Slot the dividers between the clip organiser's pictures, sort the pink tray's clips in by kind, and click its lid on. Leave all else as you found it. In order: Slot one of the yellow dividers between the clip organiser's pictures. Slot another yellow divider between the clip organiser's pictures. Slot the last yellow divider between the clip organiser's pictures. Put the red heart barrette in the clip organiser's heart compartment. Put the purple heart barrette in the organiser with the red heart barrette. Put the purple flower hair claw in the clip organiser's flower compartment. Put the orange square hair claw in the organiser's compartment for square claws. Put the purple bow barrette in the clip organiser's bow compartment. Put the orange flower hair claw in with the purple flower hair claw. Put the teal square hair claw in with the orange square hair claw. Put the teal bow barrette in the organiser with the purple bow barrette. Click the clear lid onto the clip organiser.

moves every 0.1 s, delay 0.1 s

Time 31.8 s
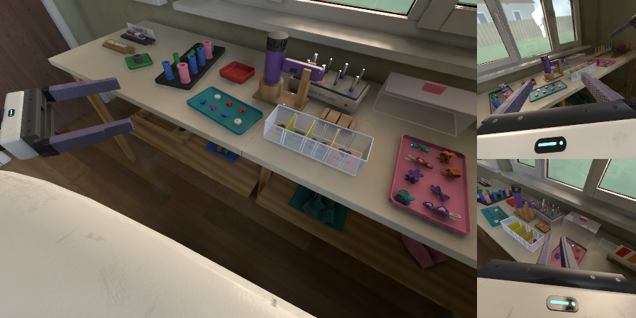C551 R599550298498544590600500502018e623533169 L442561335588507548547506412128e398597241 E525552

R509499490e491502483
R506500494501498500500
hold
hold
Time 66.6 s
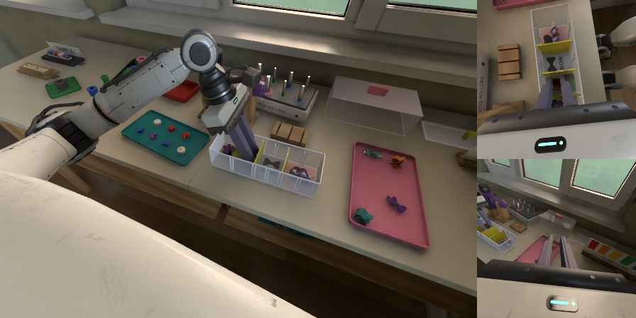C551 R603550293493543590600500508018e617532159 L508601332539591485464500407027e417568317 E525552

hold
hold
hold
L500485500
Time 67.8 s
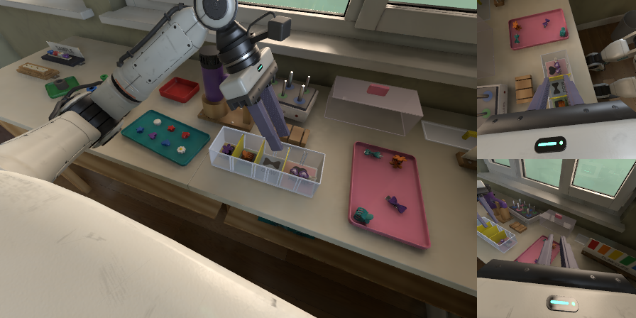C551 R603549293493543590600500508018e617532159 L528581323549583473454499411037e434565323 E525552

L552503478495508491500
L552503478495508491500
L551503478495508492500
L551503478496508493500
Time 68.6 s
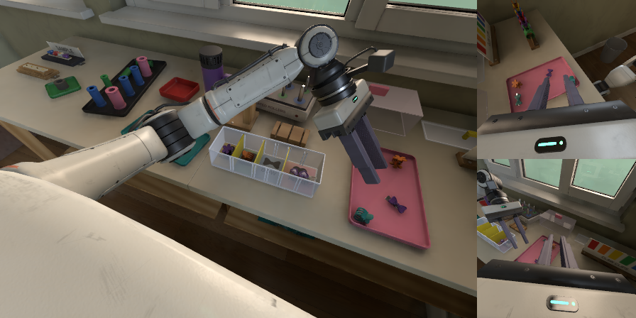C551 R603549293493543590600500508018e617532159 L571584305555567450434499425037e465568318 E525552

L546506481498507496500
L532510488499504498500
L516515495500502499500
L505513499
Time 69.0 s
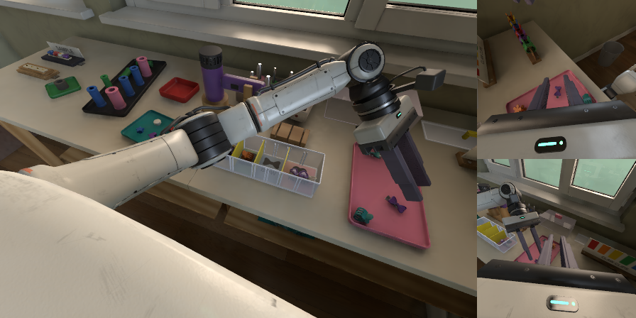C551 R603550293493543590600500508018e617532159 L587587298553563443427499432037e483564311 E525552

L501508500
L500503501
hold
hold
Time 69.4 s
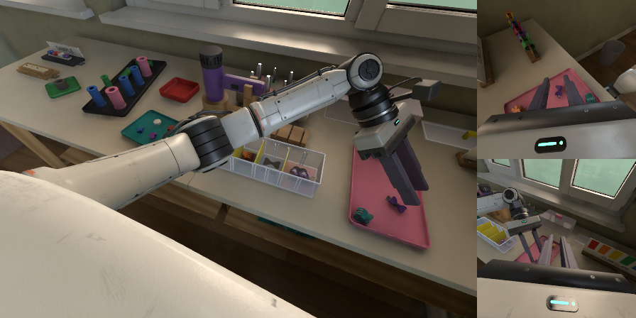C551 R603550293493543590600500508018e617532159 L588590298553563443427500432037e484565310 E525552

hold
L499512500500499500500
L499524501
L499527501
L500522500
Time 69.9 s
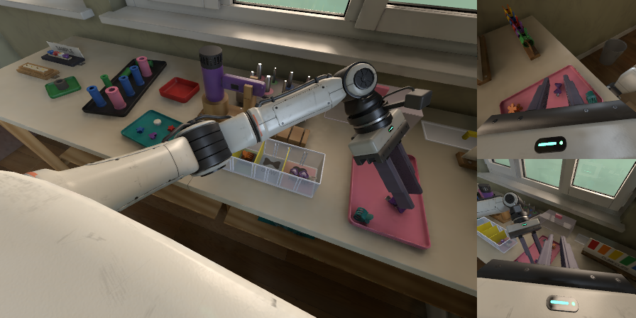C551 R603550293493543590600500508018e617532159 L588596298553563444428500431037e483568309 E525552

L500512500
L500504500
hold
L500500500500500500463
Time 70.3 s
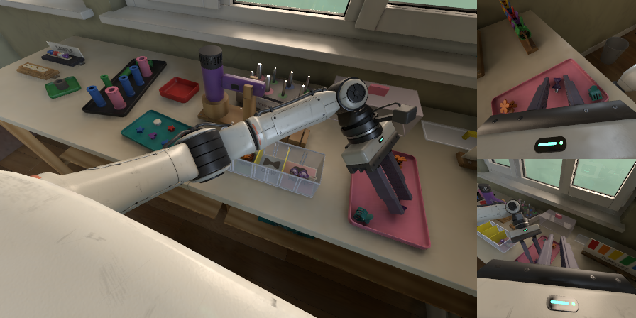C551 R603550293493543590600500508018e617532159 L588602298553563444428500431037e483570308 E525552

hold
hold
hold
hold
hold
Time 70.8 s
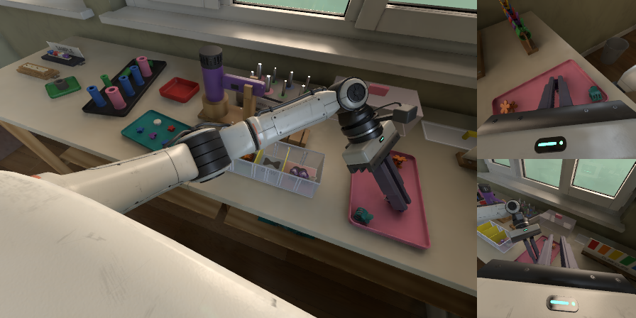C551 R603549293493543590600500508018e617532159 L588601298554563444428500431007e483570308 E525552

hold
hold
L500488500
L499473501e499488508
L496462502500499500500e496485511
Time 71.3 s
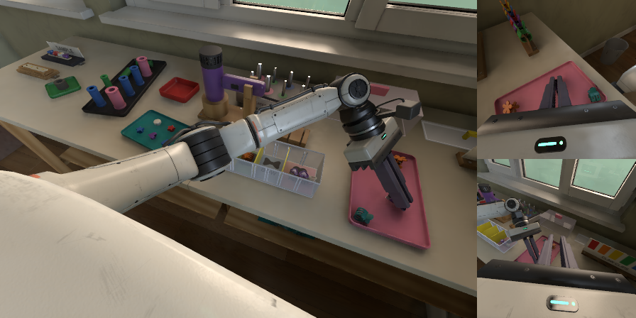C551 R603549293493543590600500508018e617532159 L588595298554563444428500431006e483567309 E525552

L490460504500498500500
L475469511500495500500
L461482517499492500500
L453492521499491501500
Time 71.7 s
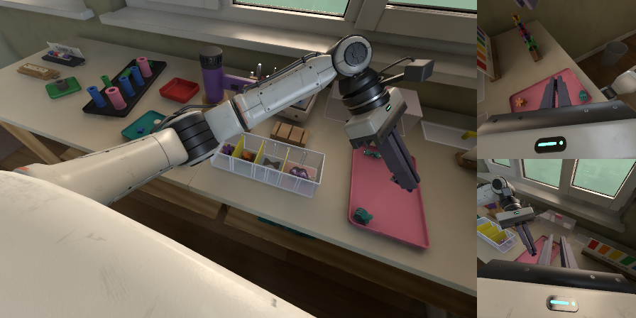C551 R603550293493542590600500508018e617532159 L580583302557564448432501426006e477566314 E525552

L450497521501491503500
L449500522502491504500
L448502522502491505500
L448502523503490507500
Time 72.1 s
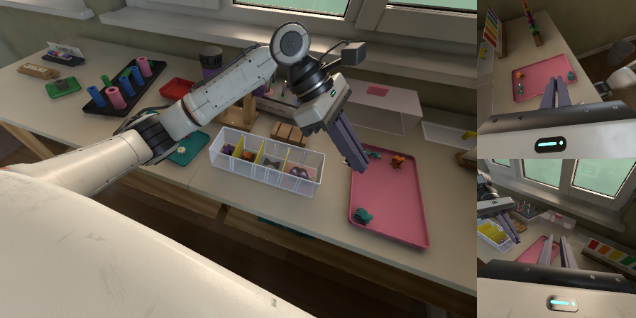C551 R603550293493542590600500508018e617532159 L558582311562567458444500417006e456572319 E525552

L447503523504490508500
L447503523504491509500e457490505
L450502522504491510500
L460501518504493508500
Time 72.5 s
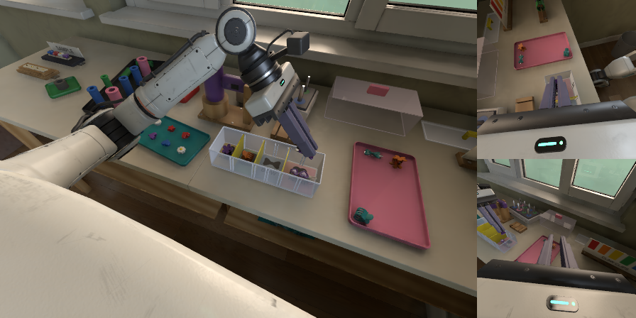C551 R603549293493543590600500508018e617532159 L533582322558577473459499409006e432568321 E525552

L471502512503495506500
L483502507502497504500
L491501504501498503500
L497500502
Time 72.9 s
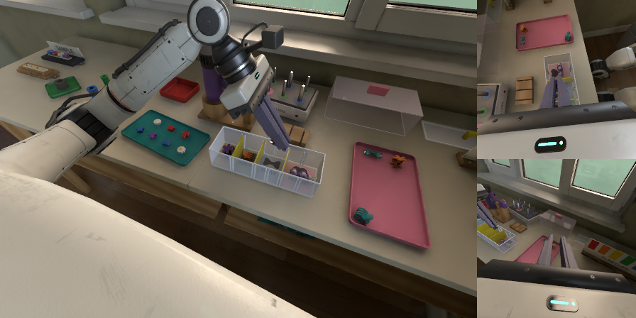C551 R603549293493543590600500508018e617532159 L524583326554582479464500407006e426566321 E525552

hold
hold
hold
L500512500
L499523500
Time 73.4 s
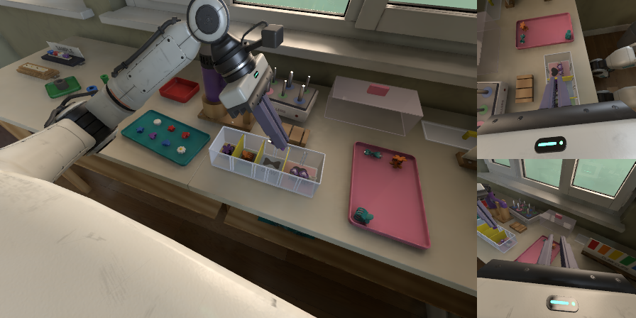C551 R603549293493543590600500508018e617532159 L524583326553582479464500407006e426566321 E525552

L499529501
L500529500
L501527500
L500523500500500500510
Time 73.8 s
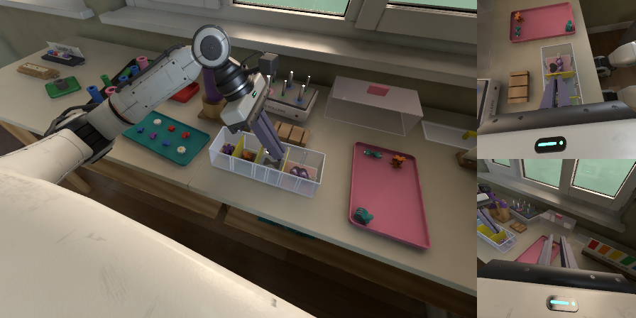C551 R603549293493543590600500508018e617532159 L524594326553582479464500407006e424571317 E525552

L499513500
L500504500
hold
hold
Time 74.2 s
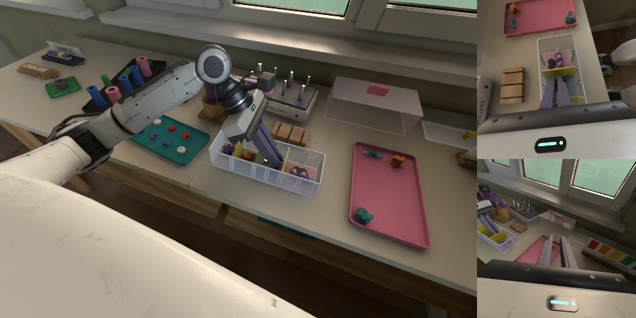C551 R603549293493543590600500508018e617532159 L524600326553582479464500407012e423574316 E525552

hold
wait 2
L500487500
L500473500
L500463500
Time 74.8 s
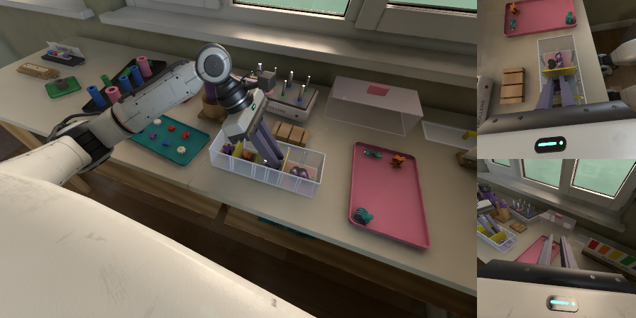C551 R603549293493543590600500508018e617532159 L524598326553582479464500407016e423573316 E525552

L503461500500500499524
L517468500499498497500
L533479501498496494500
L545490501498495492500
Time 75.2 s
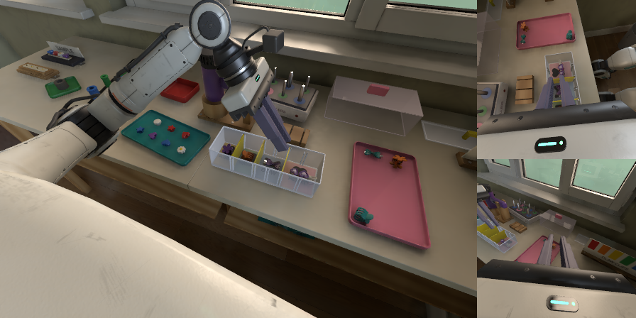C551 R603549293493543590600500508018e617532159 L529582326556580480466500406016e431567321 E525552

L551499501498494491500
L554503502498494491500
L554503502498493492500
L553504502498493493500
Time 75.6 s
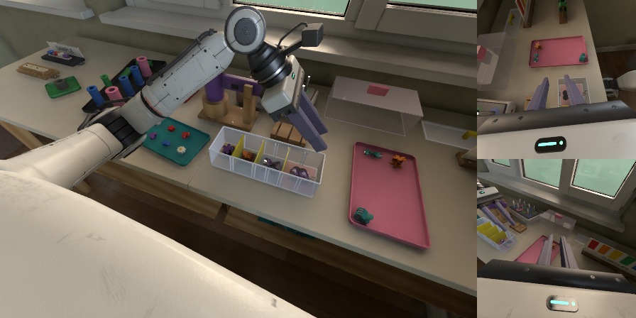C551 R603549293493543590600500508018e617532159 L548581327566573482473500404040e441570321 E525552

L553504502499493493500
L553504503500493495500
L553504503500493496500
L553505502500493496500
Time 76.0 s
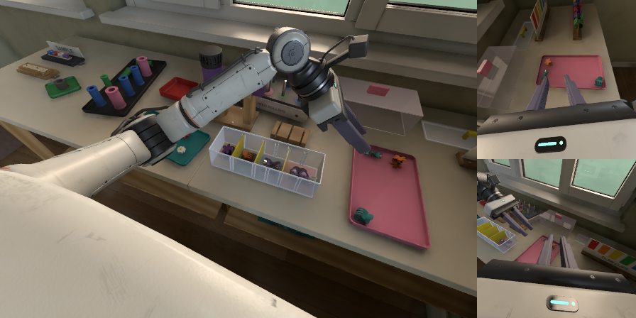C551 R603549293493543590600500508018e617532159 L571582328574566487482500402040e457572318 E525552

L552505503500493497500e537493490
L550506503500493498500e537489490
L546507503500493499500e535489487
L530512502501495499500e523496489
